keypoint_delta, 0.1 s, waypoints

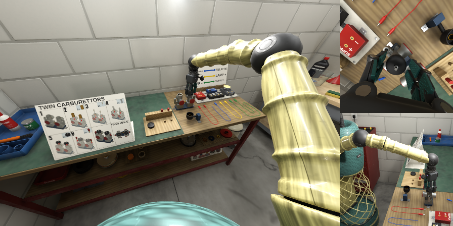R 167 447 821, 0 100 1, -68 0 -73, 60. Camera 590, 0 63 78, 100 0 0

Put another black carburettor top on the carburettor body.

R500490501500501499501501498
